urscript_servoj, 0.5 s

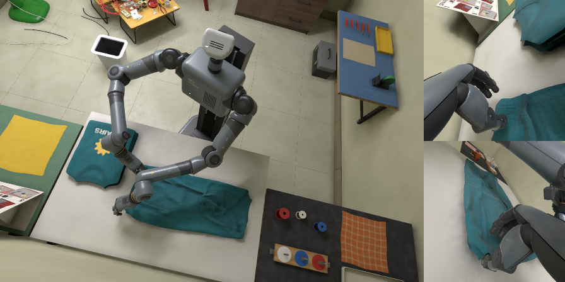R joints 50 54 -54 96 106 -51 -50, 571 -72 53, 2 21 -98, 10 97 21, 44, tips 17 17 124, 26 76 124, 6 77 124, -15 77 121. L joints 59 13 -44 54 41 -51 -7, 761 7 53, 19 13 -97, -71 71 -4, 44, tips 17 -17 123, 26 -77 124, 6 -77 124, -15 -77 121. Torso joints 622. Base. Camera 728 310 1324, -38 -12 -92, -56 82 13
servoj([0.8648, 0.9386, -0.9438, 1.6758, 1.8556, -0.8957, -0.8721]) # right
rq_move(139) # right
set_thumb([0.017, 0.017, 0.124]) # right
set_index([0.026, 0.076, 0.124]) # right
set_middle([0.006, 0.077, 0.124]) # right
set_ring([-0.015, 0.077, 0.121]) # right
servoj([1.0350, 0.2339, -0.7665, 0.9374, 0.7142, -0.8933, -0.1187]) # left
rq_move(138) # left
set_thumb([0.017, -0.017, 0.123]) # left
set_index([0.026, -0.077, 0.124]) # left
set_middle([0.006, -0.077, 0.124]) # left
set_ring([-0.015, -0.077, 0.121]) # left
set_torso([0.622])
set_base([0.000, 0.000, 0.0000])

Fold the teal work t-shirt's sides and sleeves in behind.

servoj([0.9719, 1.0065, -1.0467, 1.8324, 1.6148, -0.7528, -0.3893]) # right
rq_move(138) # right
servoj([0.9328, 0.3573, -0.6930, 1.2386, 0.6124, -1.0579, 0.0818]) # left
set_index([0.026, -0.078, 0.124]) # left
set_ring([-0.016, -0.077, 0.121]) # left
set_base([0.000, 0.000, 0.0003])
